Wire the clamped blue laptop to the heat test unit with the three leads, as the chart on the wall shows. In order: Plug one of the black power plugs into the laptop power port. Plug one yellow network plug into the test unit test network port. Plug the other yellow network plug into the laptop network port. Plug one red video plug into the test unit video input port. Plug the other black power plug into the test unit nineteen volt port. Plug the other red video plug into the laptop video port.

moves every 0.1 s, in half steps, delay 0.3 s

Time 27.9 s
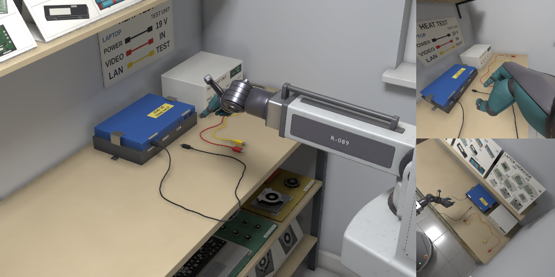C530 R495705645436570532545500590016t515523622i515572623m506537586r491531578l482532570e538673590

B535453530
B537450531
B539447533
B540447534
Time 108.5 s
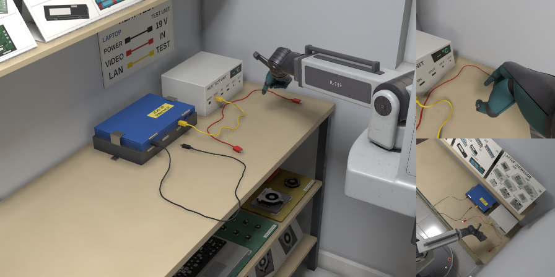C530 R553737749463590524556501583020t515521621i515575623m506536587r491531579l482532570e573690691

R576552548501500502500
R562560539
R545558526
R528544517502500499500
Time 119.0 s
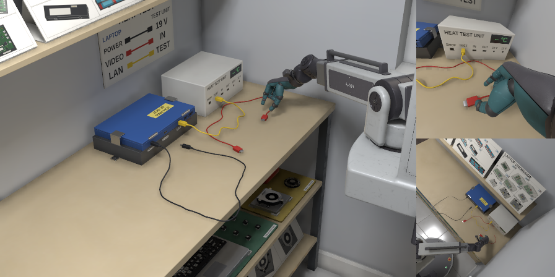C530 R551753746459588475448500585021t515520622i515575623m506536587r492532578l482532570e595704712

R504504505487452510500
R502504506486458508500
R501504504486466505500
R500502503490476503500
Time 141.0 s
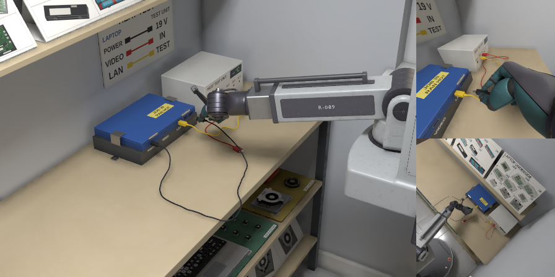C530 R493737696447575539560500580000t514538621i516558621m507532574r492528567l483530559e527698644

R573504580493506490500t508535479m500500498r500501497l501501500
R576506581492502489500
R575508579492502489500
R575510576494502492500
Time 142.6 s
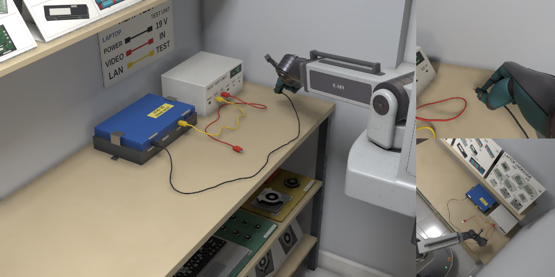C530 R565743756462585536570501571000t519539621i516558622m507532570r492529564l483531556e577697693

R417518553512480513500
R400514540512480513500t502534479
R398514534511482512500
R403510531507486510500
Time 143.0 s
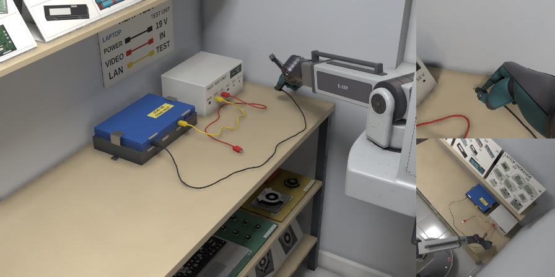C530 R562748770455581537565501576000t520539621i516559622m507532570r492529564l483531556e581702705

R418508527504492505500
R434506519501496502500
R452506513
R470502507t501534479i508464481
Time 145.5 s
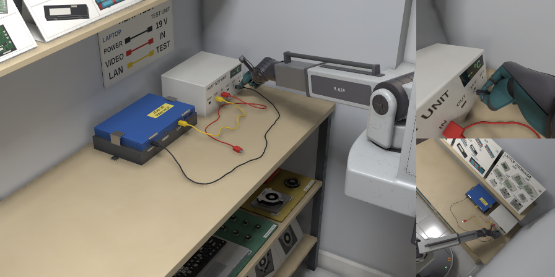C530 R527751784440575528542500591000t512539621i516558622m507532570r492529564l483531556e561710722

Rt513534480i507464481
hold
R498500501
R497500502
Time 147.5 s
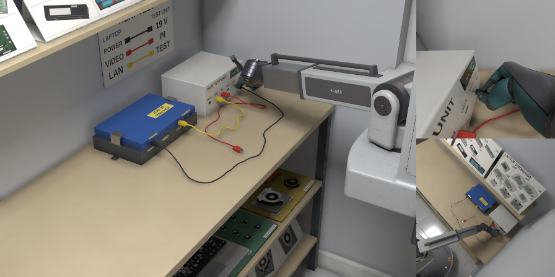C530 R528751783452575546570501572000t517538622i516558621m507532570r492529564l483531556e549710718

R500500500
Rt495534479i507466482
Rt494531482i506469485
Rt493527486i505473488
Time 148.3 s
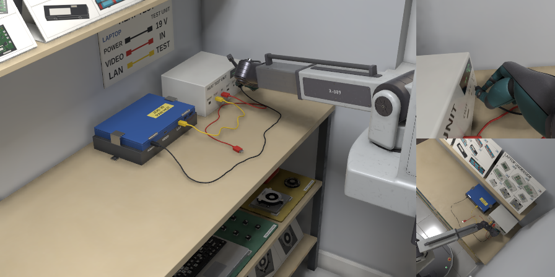C530 R528751783458575551578501563000t525540621i516558622m507532570r492529564l483531556e544710719

R506500491500472500500i503481494
R504500492500472500500t501518492
R504500495500476500500i503483494
Ri503484495
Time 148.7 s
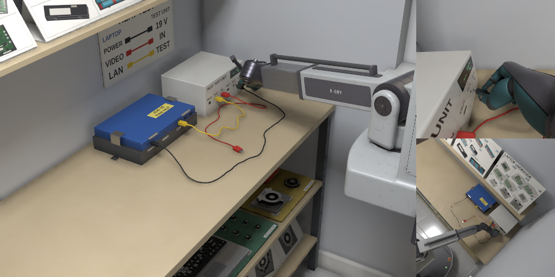C530 R529751782451575546569501572000t516538622i516559622m507532570r492529564l483531556e550710717

R500498500500496500500
Rt502518492
R500500500t503518492i502484495
hold
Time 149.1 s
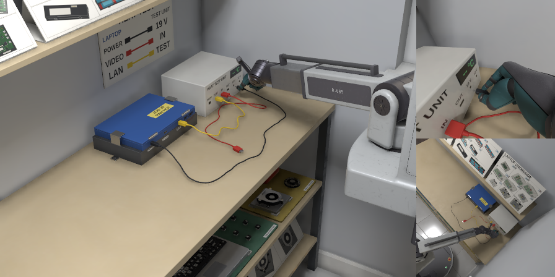C530 R529751780445575538557500582000t515537622i516559622m507532570r492529564l483531556e557710717

hold
R499502506500504500500
R500502513500508500500
R498504514500508500500
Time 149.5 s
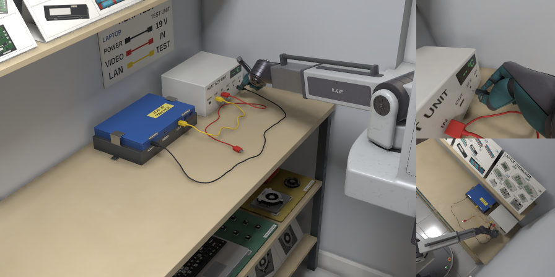C530 R529751780445575537556500583000t515537622i517558622m507532570r492529564l483531556e557710717

R496502511
R496502508500502500500
hold
R498500501
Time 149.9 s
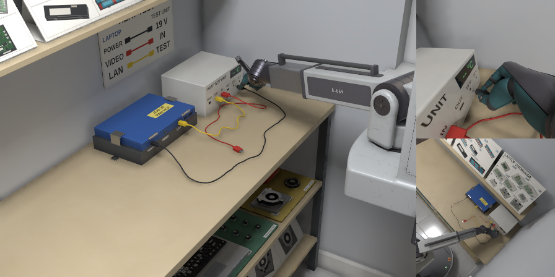C530 R529751782446574540560500580000t515537622i517558622m507532570r492529564l483531556e555710718

hold
Rt504519492i501485495
R497500502
R494500502
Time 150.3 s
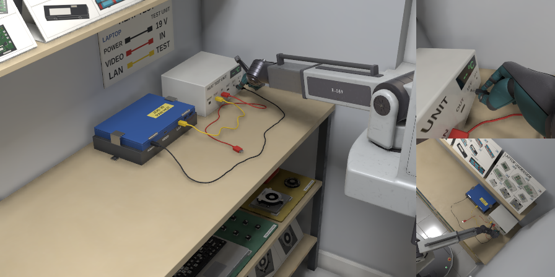C530 R529751783447574540560501580000t515537622i517558622m507532570r492529564l483531556e555710719

R494500502
R495500504
R495500504
R494500505
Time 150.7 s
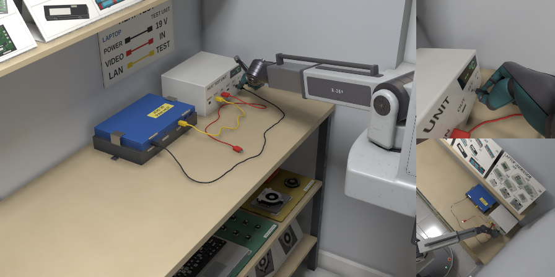C530 R528751783447574540560501580000t516537622i516558621m507532570r492529564l483531556e554710719

hold
hold
hold
R495502504t505527486i504478491
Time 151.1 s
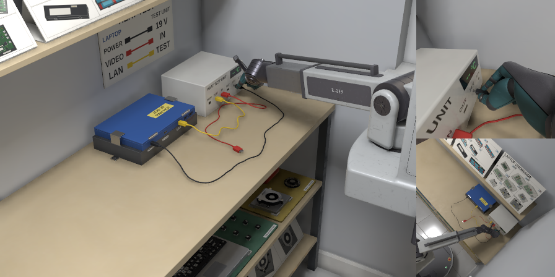C530 R528751784447574540560500580000t515537622i516558621m507532570r492529564l483531556e553710720

R491502504t506529484i505475490
R490502503508500494500i505474489
R490502503522500486500i505473489
R488504501530500480500t506526486
R489506498534500479500
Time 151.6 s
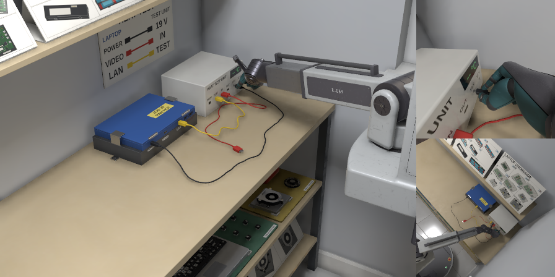C530 R527751784447575540560500580000t515539621i516559622m507532570r492529564l483531556e553710720

R490504500517500490500
R494502505490500507500
R497502510472500519500
R496502511467500522500
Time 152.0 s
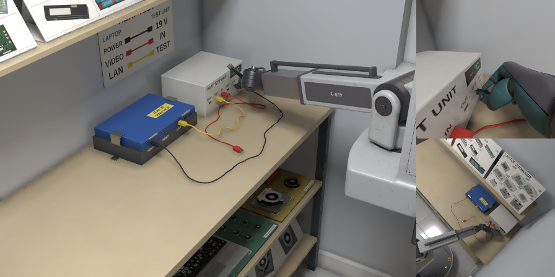C530 R527751784456572554559477577000t515539621i516560622m507532570r492529564l483531556e549717715

R493500508476500515500
R494502505489498506500
R492502503497498502500
hold
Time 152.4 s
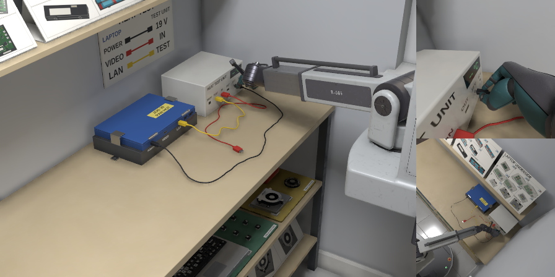C530 R527751784449574544561495579000t514540621i516560622m507532570r492529564l483531556e551712719

hold
R491504504503500498500t508531482i507466484
R487504502516500491500t508533480i507464482
R483504500527500482500
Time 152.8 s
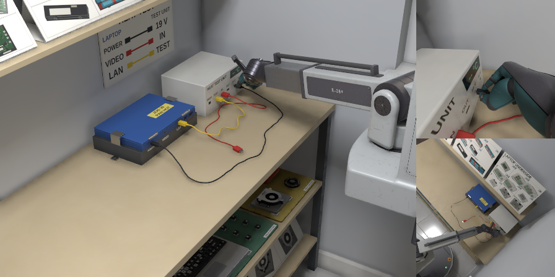C530 R527751784447575540561500579000t515540621i516560622m507532570r492529564l483531556e552710721

R483506500533500480500
R484508502526498485500i507465483
R489504506500498500500
R492504509478500514500
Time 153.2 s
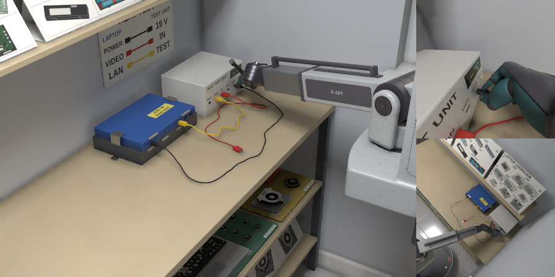C530 R526751784453574548561488579000t514540620i516560622m507532570r492529564l483531556e549713718

R494502509470500520500
R493502510467498522500
R493502510467498522500t509532480i508464482
R493502508475498516500
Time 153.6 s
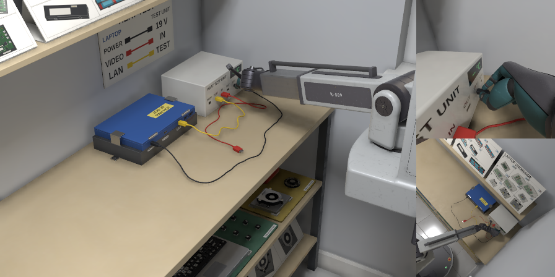C530 R526751784454573550560484578000t515540620i516560622m507532570r492529564l483531556e548715717

R490504503498498501500
R487504502517500490500
R487504502516500491500
R488504504505498496500
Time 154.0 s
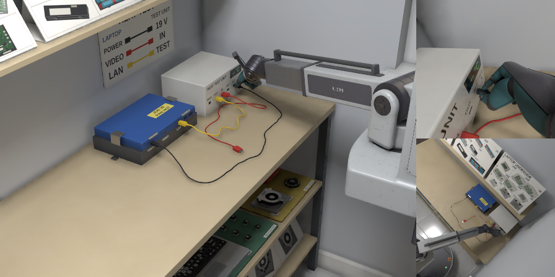C530 R525751785443575534561510579000t515540620i516560622m507532570r492529564l483531556e552708724

hold
hold
R497502502t505521489i504475491r500500499
Rt501505498i501494499r500500499l500500501
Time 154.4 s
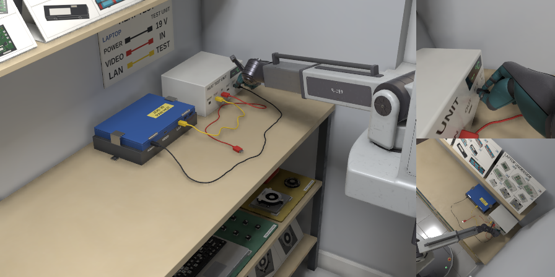C530 R525751785447575540561500579000t516541620i516561622m507532570r492529564l483531556e551710721

R497502500t499500500i499500500r499500500l499500500
R500498497t499500500i499501500r499500500l501500500
R510486493t500500499r500500499l501500500
R519472486t500499499i500499500r501500500
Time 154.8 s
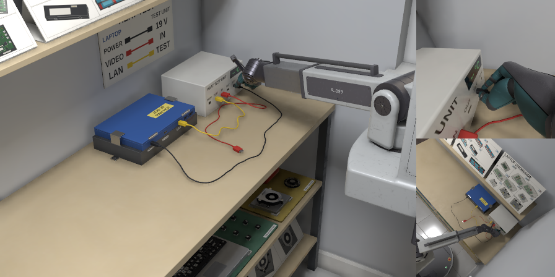C530 R525751785447575540561500580000t516540620i517561622m507532570r493529564l483531556e551710721

R523466478499492498500t500496500i499502500
R524468475498482497500t500490501i499507500m500500503r499501506l500500506
R522470473496470495500t499487502i499510501m499502511r499501507
R521474472497460492500t500486501i500511500m499502508r499500504l499501509
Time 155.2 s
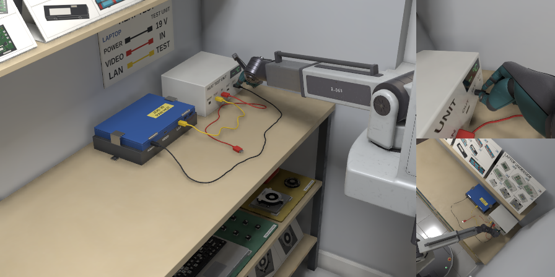C530 R528748783447575540560500580000t516539620i516562622m507532570r493529564l483531556e553707719

R521476462496452491500t500490501r500500505l500500504
R518478454497448490500i500503500m500501506r500500505l500500503
R512482446499444488500m500501506r500501503l500501502
R505486444498442487500m500501505r499502504l500501506
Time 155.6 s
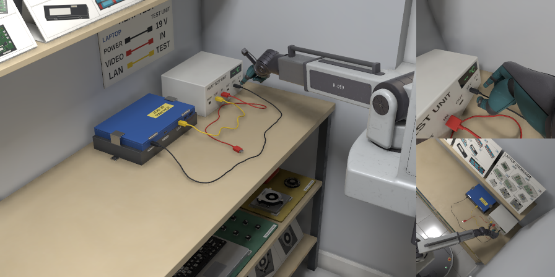C530 R532742776443578527543500591012t515526622i515572623m507533578r492530571l483531563e564700716

R498490441498442487500m500501503
R491494442500444487500m500501502l500501502
R487498442502444489500l500501501
R483500440502442489500m500501501
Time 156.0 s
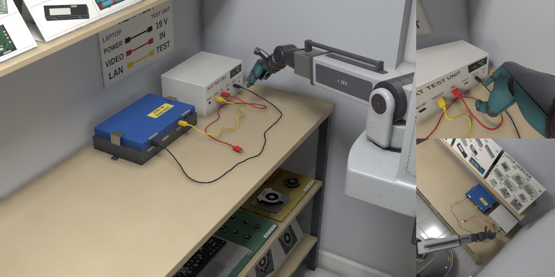C530 R535738764444583502504500600020t515520622i515575623m506535584r492530576l482532567e577695713

R481500439503442488500
R481502439506442488500l500500501
R480502440506442488500
R480502440506442488500
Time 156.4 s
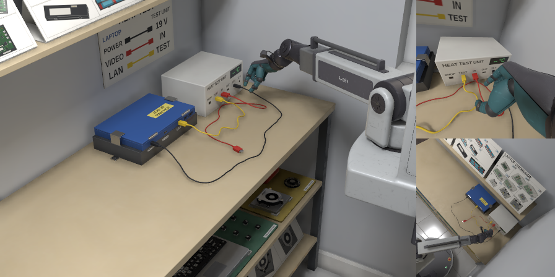C530 R533737750455588482463499593021t515520622i515575623m506536586r491532578l482533570e580692712

R481502439507444490500
R482502436508444491500
R480500437510444493500
R480502437512442493500
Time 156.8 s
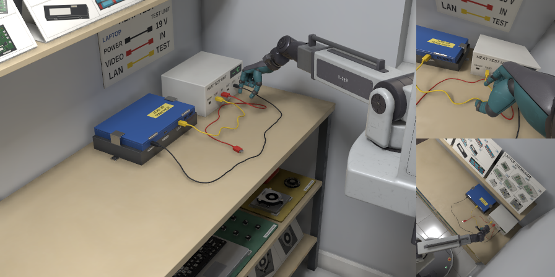C530 R530737737473592472428499569021t515520622i515575623m506536587r491532579l482532570e577689712

R483502438512444493500
R483502435511444494500
R482504436510444497500
R483508438512442499500
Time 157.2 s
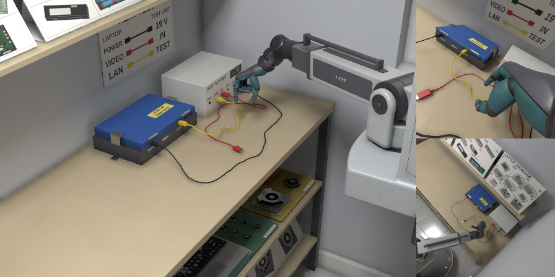C530 R527737723489596473406499534021t515520622i515575623m506536587r491532579l482532570e572688709

R486516438510444500500
R487524440508444501500
R488530444508444501500
R489534448507446502500
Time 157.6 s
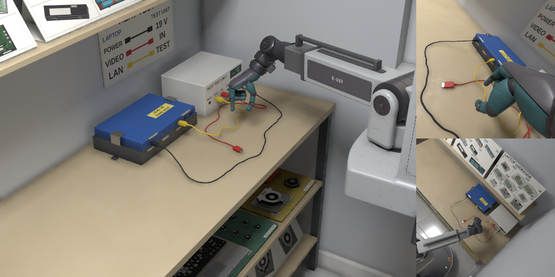C530 R524737709501598481400500492021t515520622i515575623m506536587r491532579l482532570e564687704

R493534458504454502500
R495534466501460502500
R496534471500470500500
R496534475500482500500
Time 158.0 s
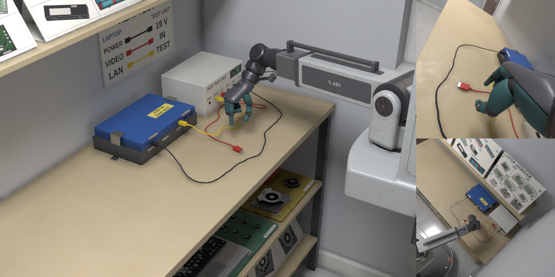C530 R521743697505599490412500452021t515520622i515575623m506536587r491532579l482532570e557691699

R499520486500492500500
R499506496
hold
R498500501499500498500
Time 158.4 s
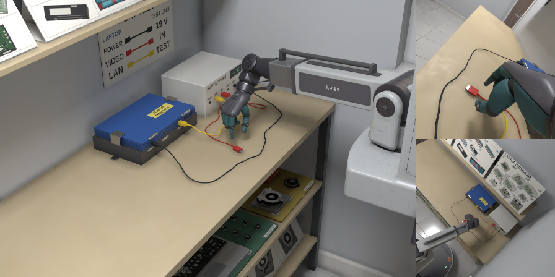C530 R521751690507600493426500433021t515520622i515575623m506536587r491532579l482532570e552697697

hold
hold
R496516495495506496500
R493532488491510492500
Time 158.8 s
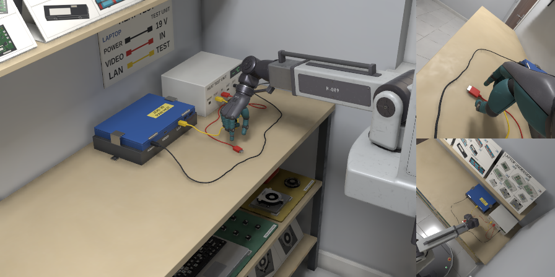C530 R521751689507599492426500432021t515520622i515575623m506536587r491532579l482532570e551698696

R494538489490510490500
R495536494491510492500
R498530497495506496500
R500522500
